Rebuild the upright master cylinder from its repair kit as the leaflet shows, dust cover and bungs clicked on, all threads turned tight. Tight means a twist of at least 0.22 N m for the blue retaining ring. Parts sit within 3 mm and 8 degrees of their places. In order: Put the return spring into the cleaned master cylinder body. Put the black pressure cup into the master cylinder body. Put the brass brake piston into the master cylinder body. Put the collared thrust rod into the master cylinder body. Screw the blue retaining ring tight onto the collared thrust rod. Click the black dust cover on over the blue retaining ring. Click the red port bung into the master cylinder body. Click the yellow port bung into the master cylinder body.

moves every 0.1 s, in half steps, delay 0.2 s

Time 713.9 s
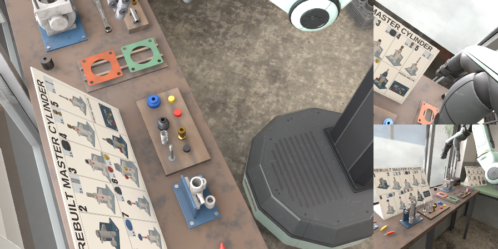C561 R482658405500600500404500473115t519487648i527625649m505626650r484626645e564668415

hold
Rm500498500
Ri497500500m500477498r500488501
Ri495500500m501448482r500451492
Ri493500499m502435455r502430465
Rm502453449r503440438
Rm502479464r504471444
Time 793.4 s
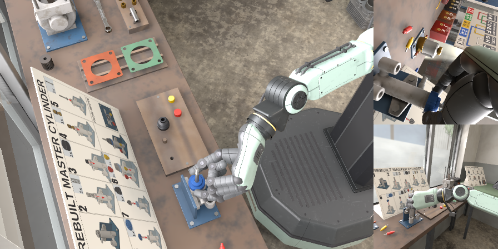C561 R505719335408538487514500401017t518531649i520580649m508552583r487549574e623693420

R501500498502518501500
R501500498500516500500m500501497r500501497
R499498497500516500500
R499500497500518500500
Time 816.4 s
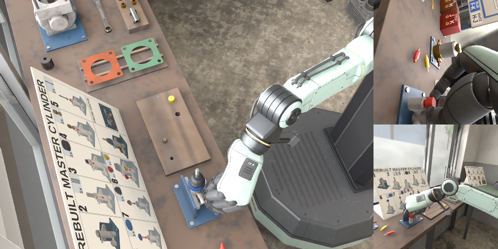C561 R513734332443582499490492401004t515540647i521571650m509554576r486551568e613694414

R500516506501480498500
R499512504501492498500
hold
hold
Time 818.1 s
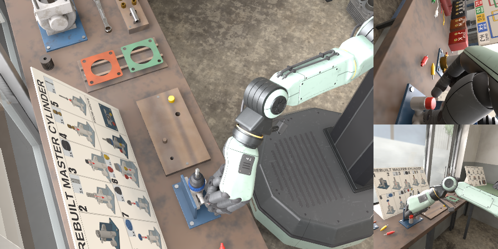C561 R514735332444583491509495400012t518534649i520578650m509551580r486550574e611694413

R490464577501492498500r500500502
R475474591501490498500m500501502
R467482597503488499500
R464486598503486499500m500500501
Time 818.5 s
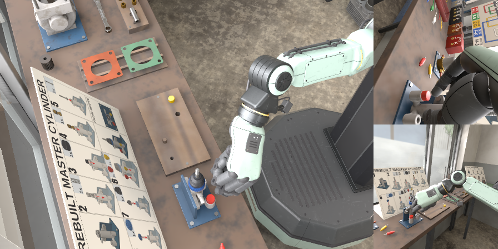C561 R516727343445583489513495401014t519533649i520580650m508552588r486548579e616694415

R462490599503486499500
R459494600503486499500
R457496602503486499500
R455500601503486499500
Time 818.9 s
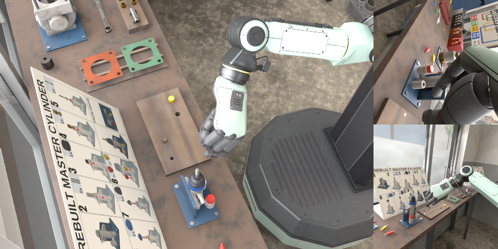C561 R509724364447583483523495403014t519533649i520580650m508552590r486548580e611694413

R455504601503486499500
R453510600503486499500
R452518596503486499500
R455528588503488499500
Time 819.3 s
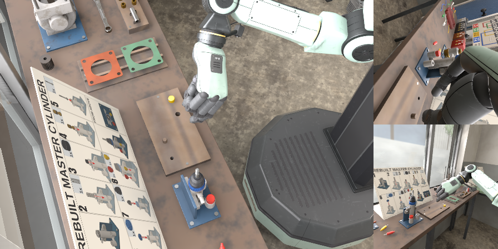C561 R500724386449583477535495406014t519533649i520580650m508552590r486548580e598693415

R465534564503492499500
R479534533503496499500
R492524512503498499500
hold
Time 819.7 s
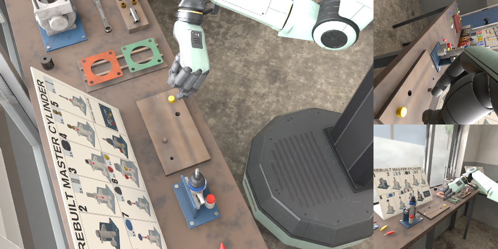C561 R491729404452583472543495410014t519533649i520580650m508552590r486548580e583690421

R499502502502500501500
hold
R500500500
R498506499
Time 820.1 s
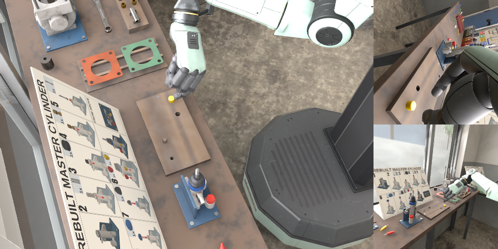C561 R490733405452583472544495410014t519533649i520580650m508552590r486548580e581689422

R496522499
R494534498
R494540498
R496538499
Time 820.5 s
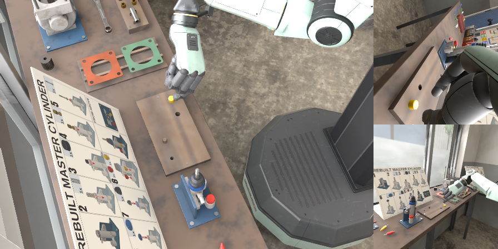C561 R489735405452584472544496410014t519533649i520580650m508552590r486548580e581689422

R499526497t500504499i500496499m500500499r500500499
R498512499t500502500i500499500m500501500r500500501
R500506500t500505500i500496500m500501500
Rm500500501r500500501
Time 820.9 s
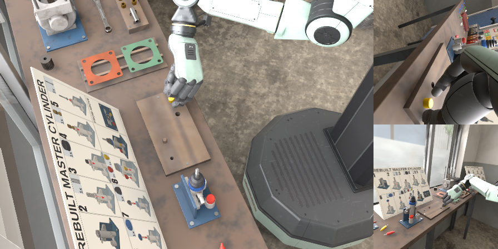C561 R488743405453584472544495410013t519534649i521579650m508552590r486548579e580689422

Rt501504500i500496500
Rt502505500i501496500
Rt502505500i501496500
Rt502505500i501495500
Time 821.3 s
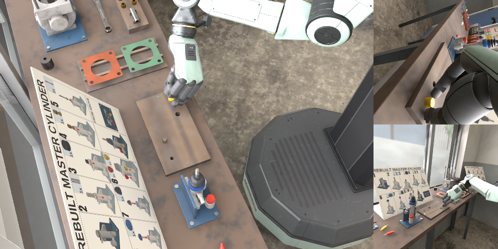C561 R488743405452583473544496410008t518537649i521575650m508553590r486548580e580689422

Rt501505500i500495500
Rt501502499i500498499m500500499r500500499
Rt502506498i501494498m500500498r500500498
Rt503510497i502491497m500499496r500500496
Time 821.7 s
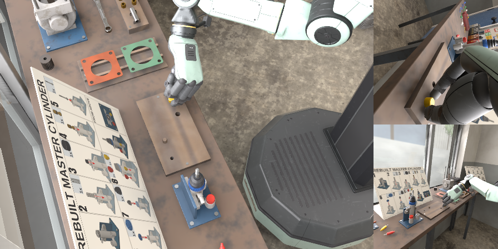C561 R488743405452583472544496410004t518540649i521573651m508552590r486548580e580689422

R500494500i502490497
R501476498t502510497i502489497m500500496r500500496
R505458483500498500500t501508498i501491498m500500496r500500497
R514446456500492500500t500505499i500495499m500500496r500500497
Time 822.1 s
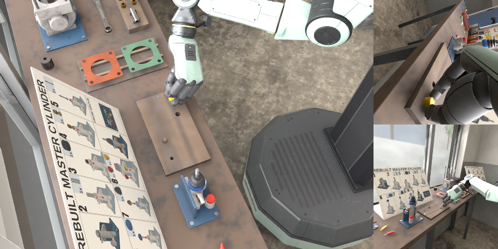C561 R488743405452583472544496410002t519541648i522572650m508552587r486548577e580689422

R525450430500486500500m500500496r500501497
R528462412500484500500t501506498i501494498m500500496r500501497
R529474404498482499500t501508498i501493498r500501497
R532480401498480499500i501492497m500501497r500501497
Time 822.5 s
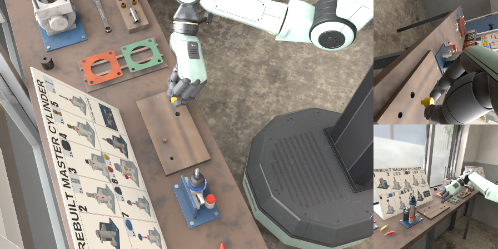C561 R492732396454583470549496413002t519541649i521572650m508552582r486549573e582690419

R532484399498480499500t501510497i501491497m500501497
R530490398498480499500t501511497r500501498
R530494398498480499500m500501498r500501498
R530498400498482499500
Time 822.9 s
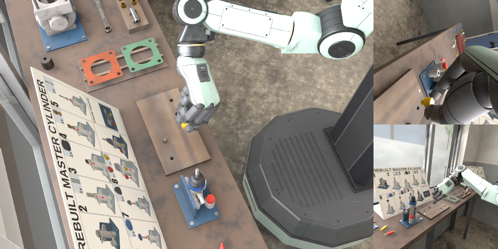C561 R498727374459584464561496421003t519541649i521571650m508553578r486550569e585691414

R529506409498486499500t501510497i502491497r500501499
R525512422497490501500
R517516447
R509520473
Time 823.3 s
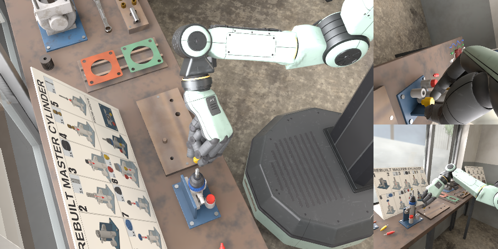C561 R505727352464584459571496429003t519541649i521572650m508554576r486551567e585690408

R503516490
R501508498t501508498i501492498
Rt500505499i500495499r500500501
Rt500504499i500496499m500499502r500499502
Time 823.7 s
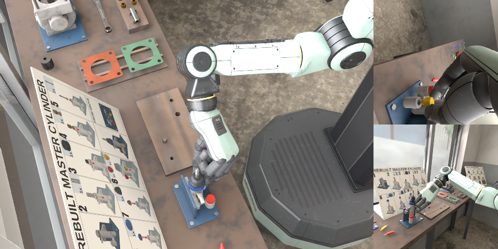C561 R508731344464583458572496431003t519542648i522572650m508554576r486552567e586691407

Rm500499503r500499503
R500502500i501494498
R500504500501500503500t501505498
R500508500501500504500
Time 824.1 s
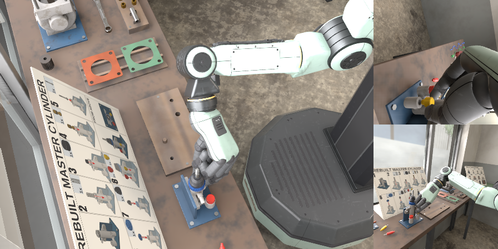C561 R508731344464583458572496431003t518541649i521572650m508553578r486551569e586691407

R500512500499500502500t501508498i501494498
R500510500t501509498i501492498m500501499r500500499
R500506500501500498500m500501498r500501498
Rt501510497i501490497
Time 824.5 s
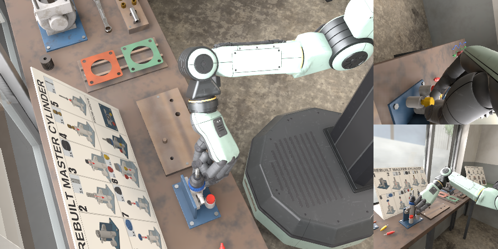C561 R508733344463583458572497431003t518541648i522572650m508553579r486551570e587691407

Rt502510497i501488496m500500498
Rt503512497i502487496r500500499
Rt503517494i503482493
R496504501499500497500t504520493i504479492
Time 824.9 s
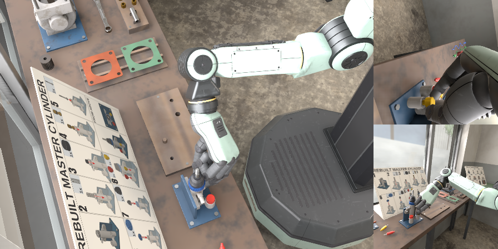C561 R508733344463583458572497431002t517542648i521572650m508554577r486552568e587691407

R496508501497498497500
R495510503497496497500t504520493
R494514504497490495500
R492516504496486492500t505519494
